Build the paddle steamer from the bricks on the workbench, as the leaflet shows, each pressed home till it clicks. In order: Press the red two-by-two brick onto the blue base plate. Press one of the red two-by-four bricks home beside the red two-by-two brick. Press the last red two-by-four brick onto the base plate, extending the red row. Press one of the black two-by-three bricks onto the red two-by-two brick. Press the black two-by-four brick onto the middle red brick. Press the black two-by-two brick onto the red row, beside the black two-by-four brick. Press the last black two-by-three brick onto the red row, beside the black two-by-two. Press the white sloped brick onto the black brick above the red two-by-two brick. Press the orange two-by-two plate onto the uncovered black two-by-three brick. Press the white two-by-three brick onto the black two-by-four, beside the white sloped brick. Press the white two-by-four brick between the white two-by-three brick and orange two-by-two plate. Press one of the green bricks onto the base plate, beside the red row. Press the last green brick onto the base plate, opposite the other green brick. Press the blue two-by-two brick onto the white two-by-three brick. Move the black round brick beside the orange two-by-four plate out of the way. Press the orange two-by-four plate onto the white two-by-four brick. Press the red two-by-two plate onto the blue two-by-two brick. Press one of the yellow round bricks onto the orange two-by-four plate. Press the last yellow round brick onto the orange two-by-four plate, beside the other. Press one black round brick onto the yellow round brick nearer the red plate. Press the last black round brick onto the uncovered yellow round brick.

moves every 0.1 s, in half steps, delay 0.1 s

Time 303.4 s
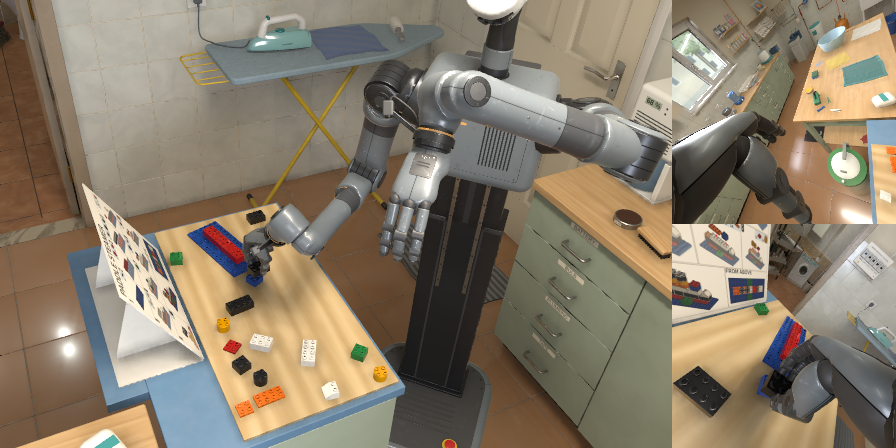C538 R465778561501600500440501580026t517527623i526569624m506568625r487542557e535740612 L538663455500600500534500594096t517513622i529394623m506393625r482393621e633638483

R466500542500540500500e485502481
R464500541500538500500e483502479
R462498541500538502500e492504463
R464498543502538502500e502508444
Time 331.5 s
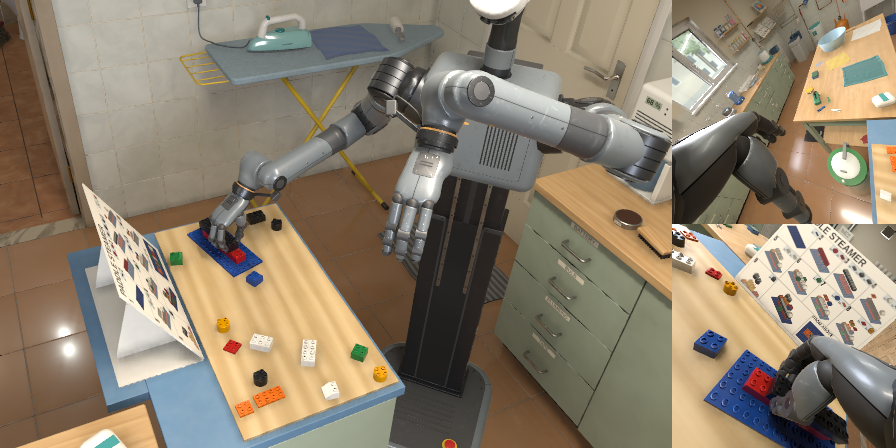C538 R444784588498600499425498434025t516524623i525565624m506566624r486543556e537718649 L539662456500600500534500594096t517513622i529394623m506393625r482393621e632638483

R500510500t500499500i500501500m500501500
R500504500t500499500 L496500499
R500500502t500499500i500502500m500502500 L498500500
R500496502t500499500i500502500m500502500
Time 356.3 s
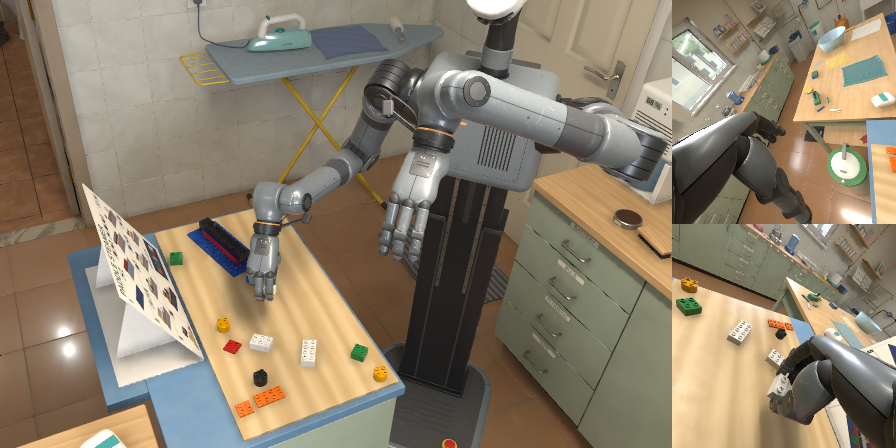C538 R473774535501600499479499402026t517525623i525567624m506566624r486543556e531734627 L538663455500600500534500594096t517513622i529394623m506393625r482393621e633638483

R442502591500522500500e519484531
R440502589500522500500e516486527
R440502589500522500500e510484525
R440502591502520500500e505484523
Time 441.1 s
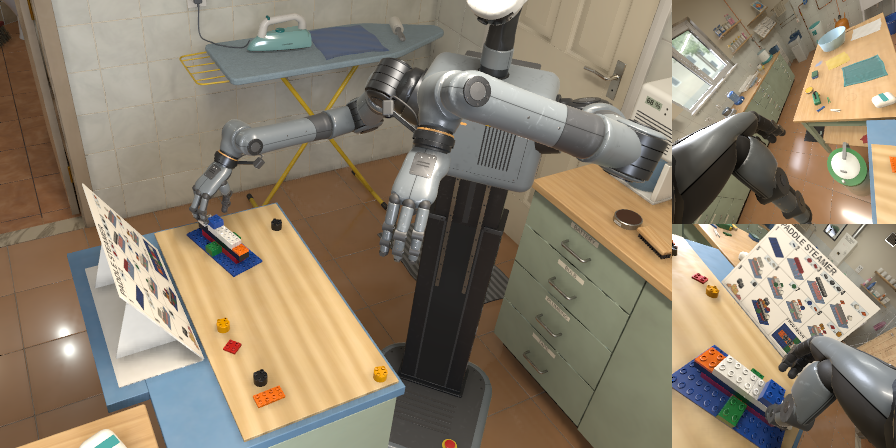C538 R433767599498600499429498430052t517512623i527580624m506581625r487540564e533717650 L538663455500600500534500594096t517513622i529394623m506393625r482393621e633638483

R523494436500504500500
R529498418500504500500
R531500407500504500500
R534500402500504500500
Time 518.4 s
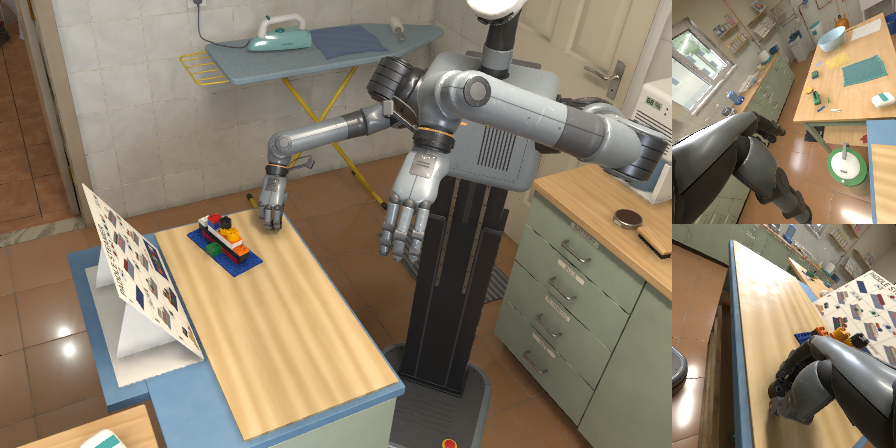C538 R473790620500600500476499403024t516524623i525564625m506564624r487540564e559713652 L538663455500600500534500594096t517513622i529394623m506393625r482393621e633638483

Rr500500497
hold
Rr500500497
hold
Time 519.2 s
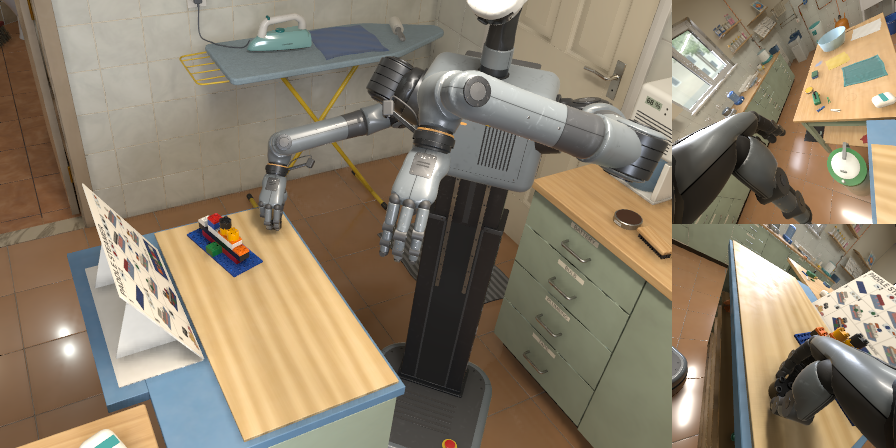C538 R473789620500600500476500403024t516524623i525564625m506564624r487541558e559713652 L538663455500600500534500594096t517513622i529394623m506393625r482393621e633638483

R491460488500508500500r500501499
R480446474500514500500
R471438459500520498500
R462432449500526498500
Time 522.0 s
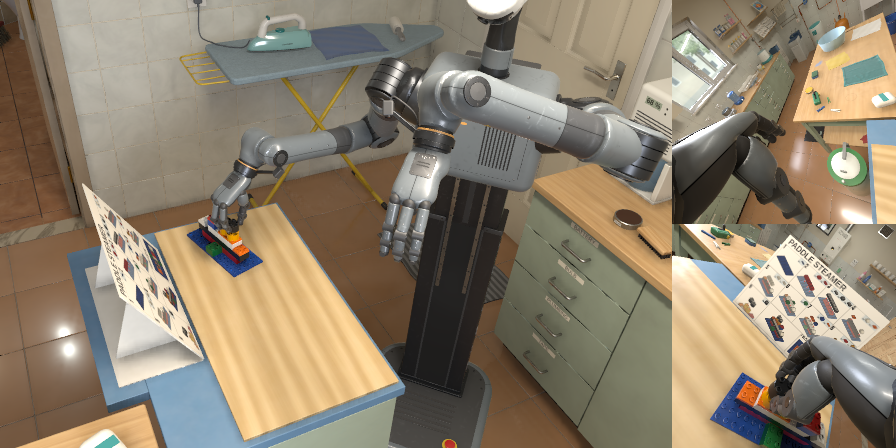C538 R447765584501600497424499435024t516524624i525564625m506564624r486543556e543724643 L538663455500600500534500594096t517513622i529394623m506393625r482393621e633638483

R501506504
R500504500
R500504498
R498504498
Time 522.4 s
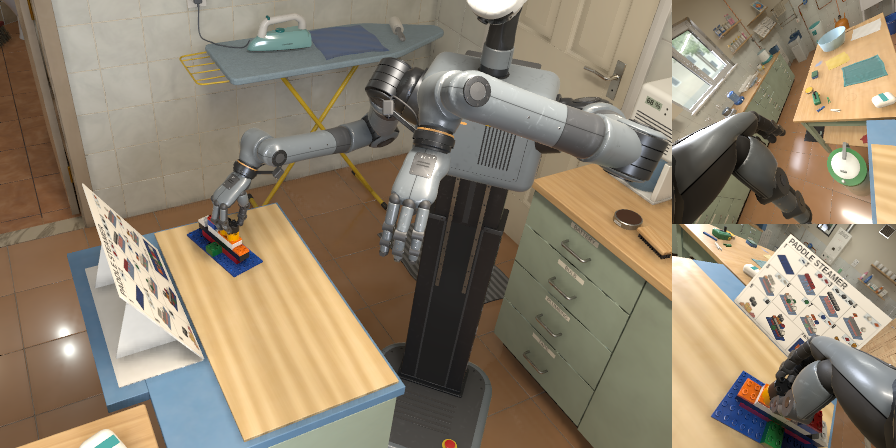C538 R447766585502600496425499434024t516524624i525564625m506564624r486543556e544724643 L538663455500600500534500594096t517513622i529394623m506393625r482393621e633638483

R498506500
R500508500
R502512500
R502518500t504525492
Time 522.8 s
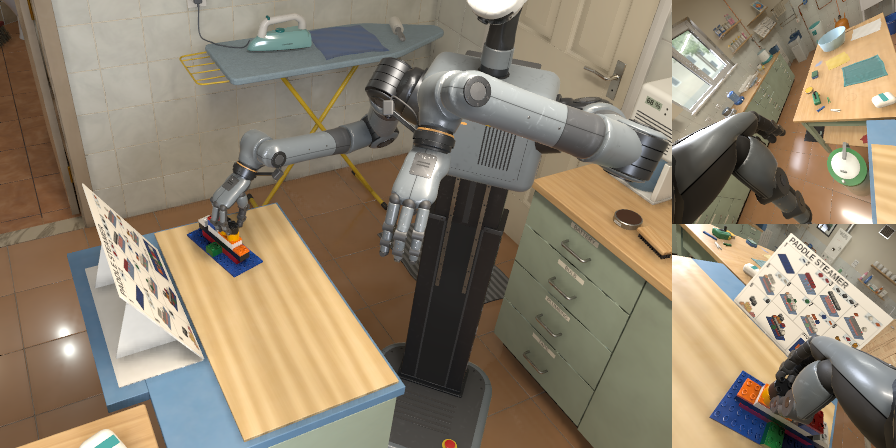C538 R447767585502600496425498434024t516524624i525564625m506564624r486543556e543724643 L538663455500600500534500594096t517513622i529394623m506393625r482393621e633638483

R500522500t505528491i499484495m500489496
R500526500t505531489i499483494m500487495
R500522500t505532488i499482493
Rt504532488m500486494
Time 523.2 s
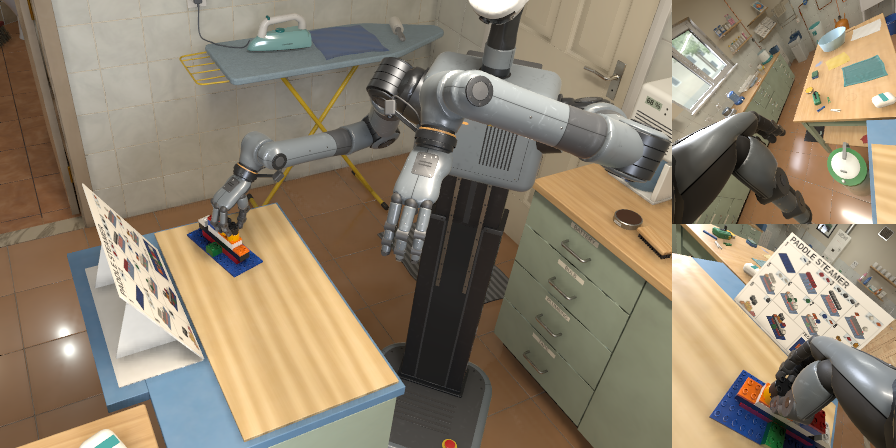C538 R447768585501600496425498434023t516525623i525564625m506564624r486543556e543724643 L539662456500600500534500594096t517513622i529394623m506393625r482393621e633638483

hold
hold
Re510518479
Re520540444
Re526554416
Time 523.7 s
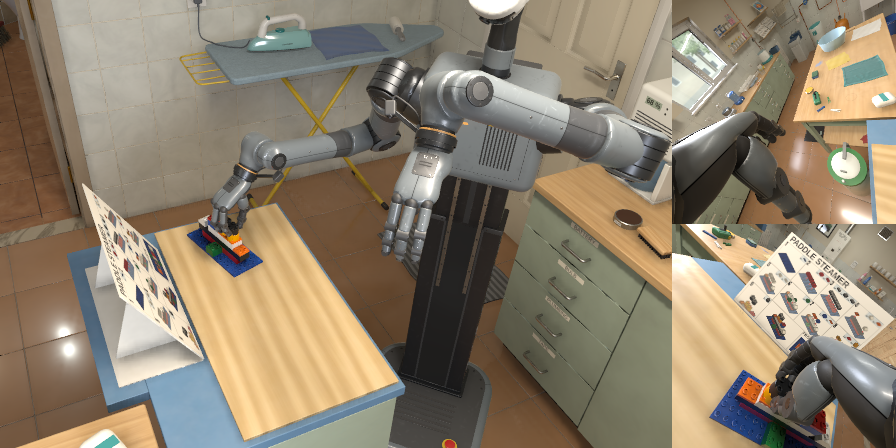C538 R447768585501600496425498434023t516524623i525563625m506564624r486543556e544726641 L539662456500600500534500594096t517513622i529394623m506393625r482393621e633638483

R498518500e524552405
Re519546400
Re512538397
Re508532398
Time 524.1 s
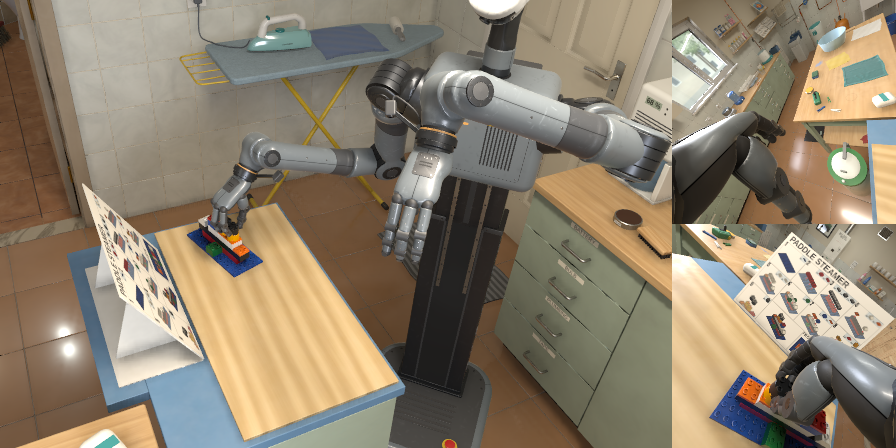C538 R447768585501600495424498434023t516524623i525563625m506564624r486543556e548736623 L539662455500600500534500594096t517513622i529394623m506393625r482393621e633638483

Re502524397
R498516498e496516398
Re492510399
R496516501e487504403
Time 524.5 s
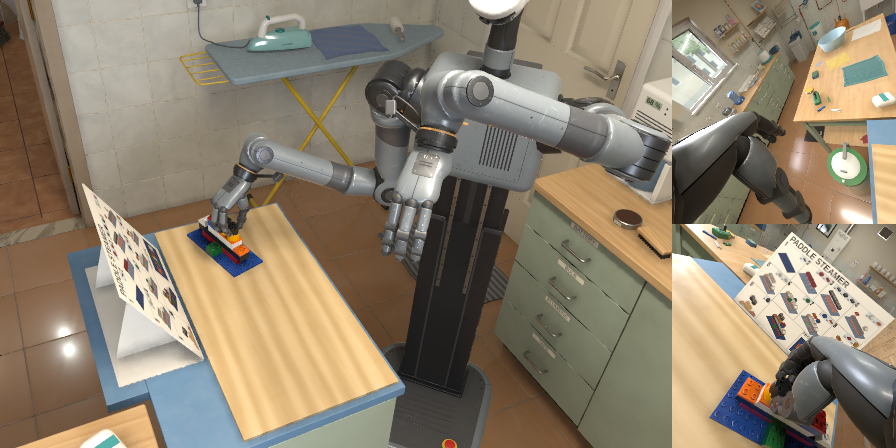C538 R447769585501600495424498435023t516524623i525563625m506564624r486543556e548741602 L539662455500600500534500594096t517513622i529394623m506393625r482393621e633638483

Re483496403
Re479490406
Re476486409
R496514501e471482414
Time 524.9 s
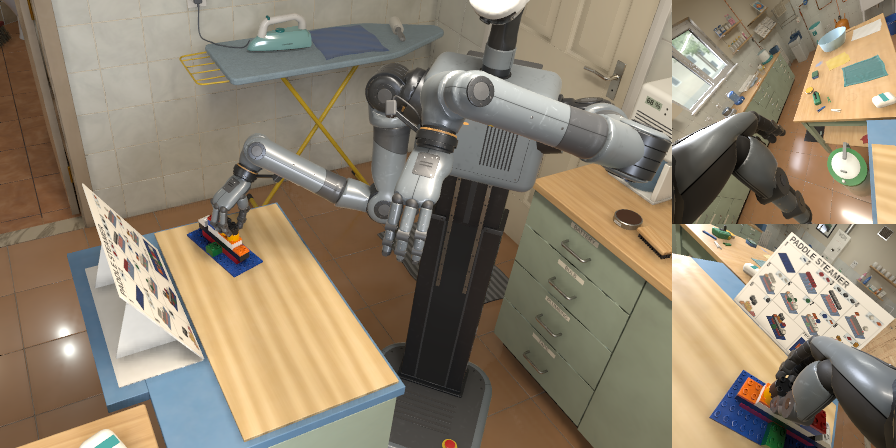C538 R447769585501600495424498435023t516524623i525563625m506563623r486543556e545741581 L539662455500600500534500594096t517513622i529394623m506393625r482393621e633638483

Re467476417
R494514501502500500500e464470420
Re460464423
Re455458428
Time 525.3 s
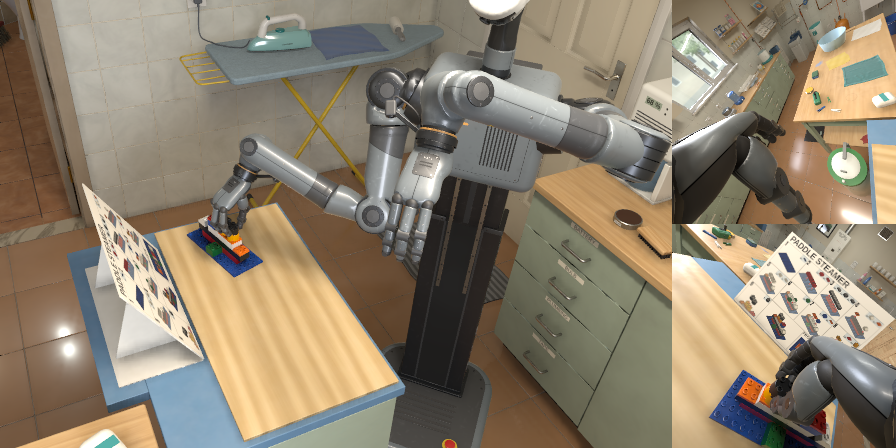C538 R448769585501600496424498435023t516524623i525563624m506563623r486543556e538736563 L539662455500600500534500594096t517513622i529394623m506393625r482393621e633638483

R495512503e452454433
Re449450438
R493512504e444446443
Re442440449
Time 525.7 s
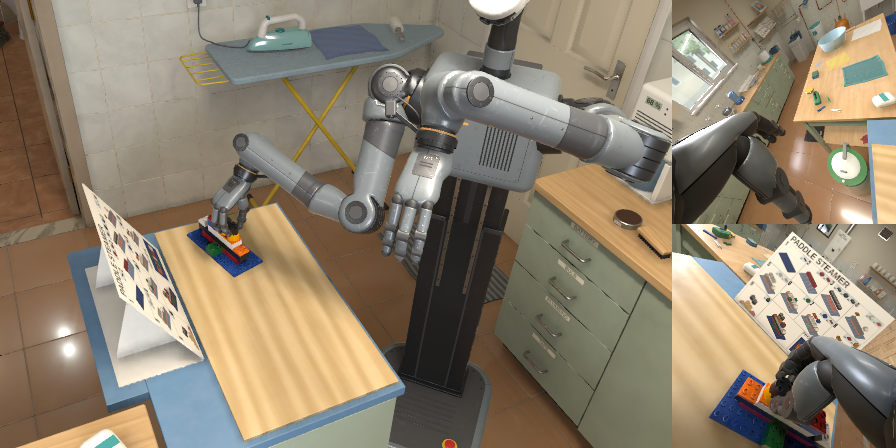C538 R448769585501600496424498435023t516524623i525563624m506563623r486543556e528726549 L539663455500600500534500594096t517513622i529394623m506393625r482393621e633638483

Re441436456
R493510506t502523493i499488496m500491496e445438465
R495506503t500507499i500496499m500497499e466462483
R495500503t500499500i500501500m500501500e486484493
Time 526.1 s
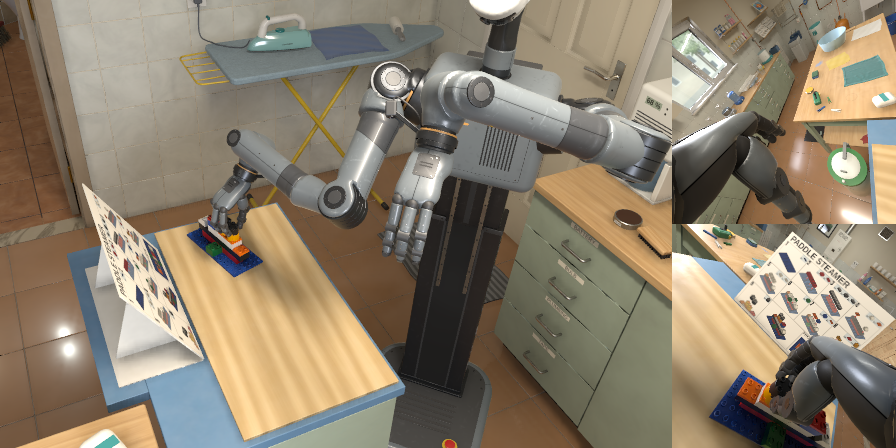C538 R448769584502600495425498434023t516524623i525563624m506563623r486543556e516713539 L539662455500600500534500594096t517513622i529394623m506393625r482393621e633638483

R495494505t500499500i500502500
R497490505t500499500i500502500m500502500
R500488502t500499500i500502500m500502500
R502490500t500495500i501508500m500507500r500499502
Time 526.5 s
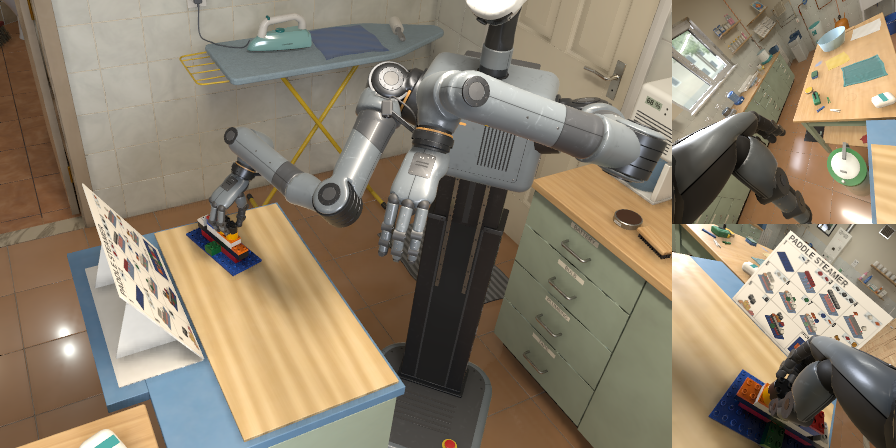C538 R447768585502600496424499435029t516521623i525566625m506565624r486543556e514711538 L537663456500600500535500594096t517513622i529394623m506393625r482393621e632638483

R502488500t500490500i501515500m500513501r500498506e493490495
R500480500t500487500i502518500m500517501r500498507e486478491
R500466500t501491500i501512500r500498506e479466486
R502450502r500499505e473454481
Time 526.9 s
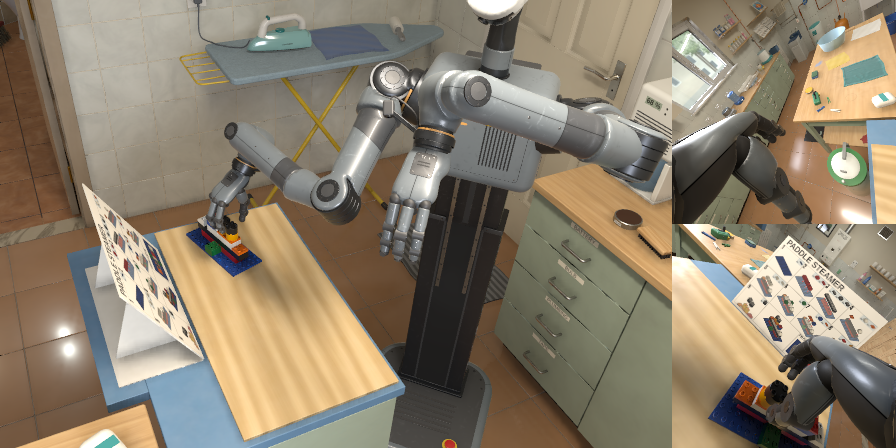C538 R447764585502600496424499435054t516511623i527582625m506580625r487541562e513708536 L538662455500600500535500594096t517513622i529394623m506393625r482393621e632638483

R513436501m500503500e477450480
R527428502e487452478
R550432505r500500501e492446475
R569446507t500501500e501450475
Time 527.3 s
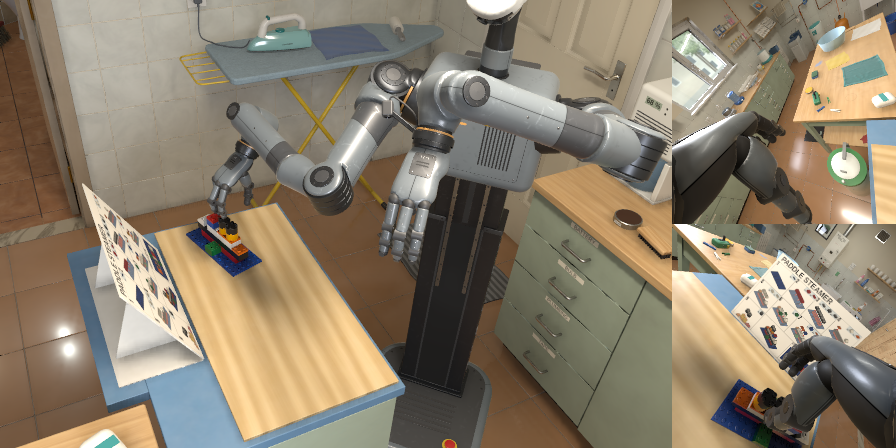C538 R451751585502600496424499434061t517508623i527585625m506585625r487540566e508698532 L538663455500600500534500594096t517513622i529394623m506393625r482393621e633638483

R579464507e503452479
R580480509e498452482
R569492507e492454490
R554500504e490462494
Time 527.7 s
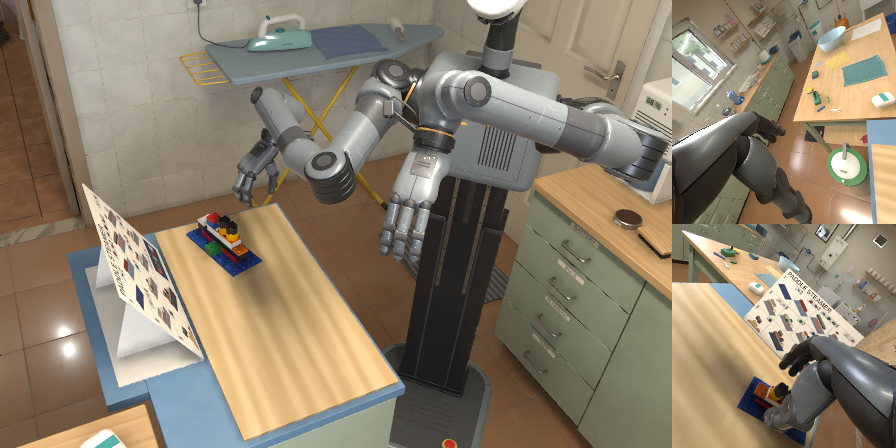C538 R466744587501600496424499435060t517508623i527585625m506585625r487540566e508687527 L538663455500600500534500594096t517513622i529394623m506393625r482393621e633638483

R536502504e489472498
R521500503e490480500
hold
R502500500500500500500
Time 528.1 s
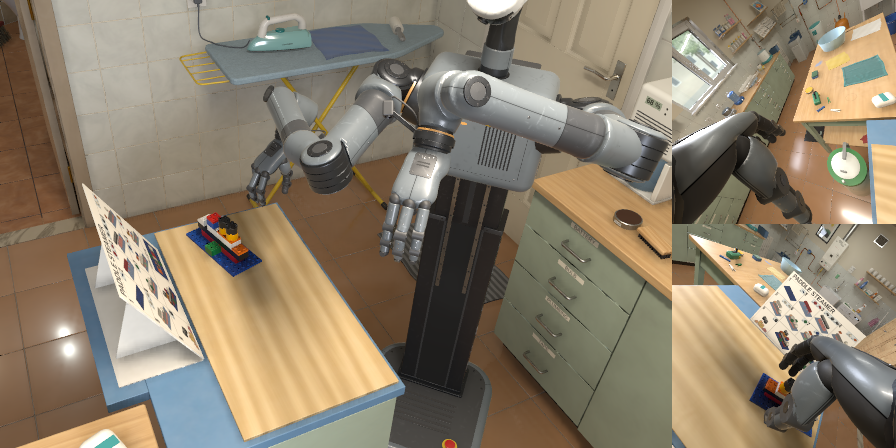C538 R475743587502600496425499434060t517508623i527585625m506585625r487540566e506681526 L538663455500600500534500594096t517513622i529394623m506393625r482393621e633638483

R500500500
hold
hold
hold
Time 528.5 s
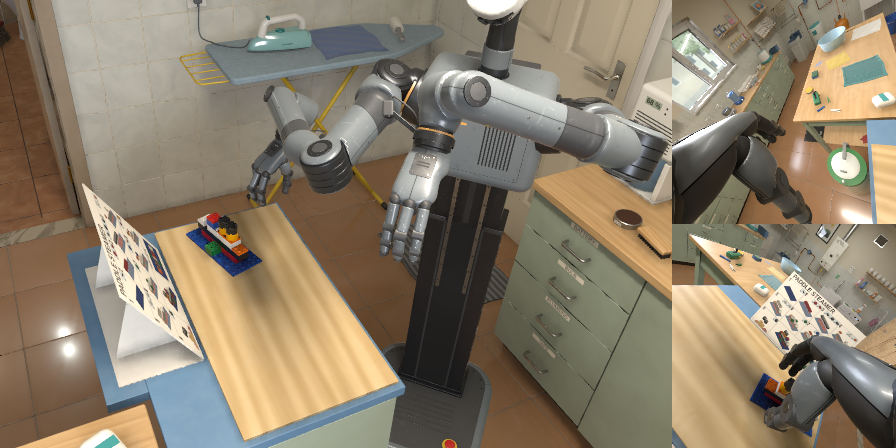C538 R475743587502600496425499434060t517508623i527585625m506585625r487540566e506680526 L538663455500600500534500594096t517513622i529394623m506393625r482393621e633638483

hold
hold
hold
hold
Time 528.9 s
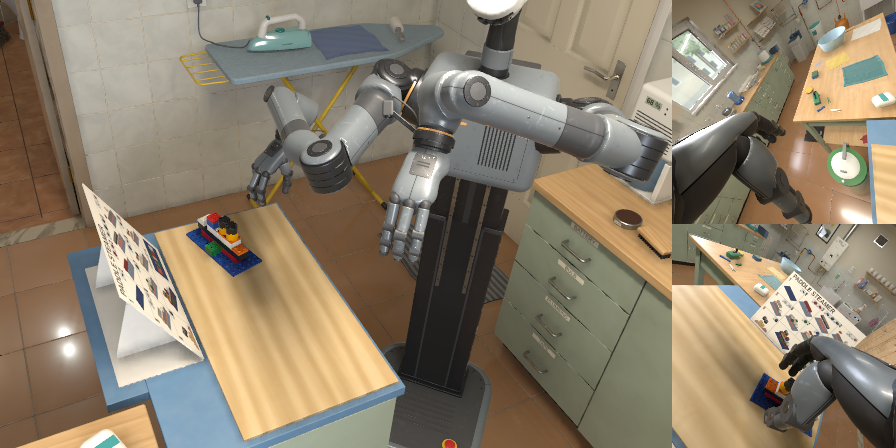C538 R475744588502600496425499434060t517508623i527585625m506585625r487540566e506680526 L538663455500600500534500594096t517513622i529394623m506393625r482393621e633638483

done
